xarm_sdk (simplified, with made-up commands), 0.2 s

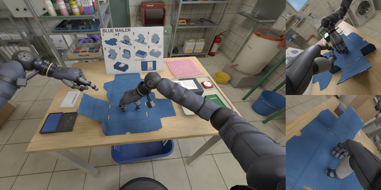R 497 27 18, 8 0 -100, -1 100 0, 45, tips 14 18 124, 20 78 125, 4 77 125, -12 78 122, -28 80 110. L 529 234 146, 1 -28 -96, -1 96 -28, 0, tips 33 -78 94, 29 -110 121, 6 -40 64, -10 -38 59, -22 -37 54. Base. Camera 126 -6 534, 67 -5 -74, -8 -100 0
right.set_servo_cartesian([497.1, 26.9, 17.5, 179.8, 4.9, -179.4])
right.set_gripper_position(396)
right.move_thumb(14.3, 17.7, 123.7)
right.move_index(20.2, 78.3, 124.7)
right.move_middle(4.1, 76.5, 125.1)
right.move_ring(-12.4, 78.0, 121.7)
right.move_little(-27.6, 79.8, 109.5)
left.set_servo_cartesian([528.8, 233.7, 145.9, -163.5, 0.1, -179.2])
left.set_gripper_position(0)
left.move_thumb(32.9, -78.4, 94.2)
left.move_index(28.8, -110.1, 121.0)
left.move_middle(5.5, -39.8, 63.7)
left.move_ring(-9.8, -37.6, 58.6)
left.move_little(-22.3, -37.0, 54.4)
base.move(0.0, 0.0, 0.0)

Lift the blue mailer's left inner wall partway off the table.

right.set_servo_cartesian([499.0, 22.7, 53.9, 179.9, 4.6, -179.3])
right.set_gripper_position(366)
right.move_thumb(15.0, 18.4, 124.2)
right.move_index(20.5, 75.5, 124.7)
right.move_middle(4.1, 77.1, 125.1)
right.move_ring(-12.5, 77.8, 121.7)
right.move_little(-27.6, 79.7, 109.5)
left.set_servo_cartesian([523.1, 217.5, 152.2, -166.6, 0.7, -179.3])
left.move_index(28.9, -111.0, 120.9)
left.move_ring(-9.9, -37.8, 58.6)
left.move_little(-21.7, -37.2, 55.1)
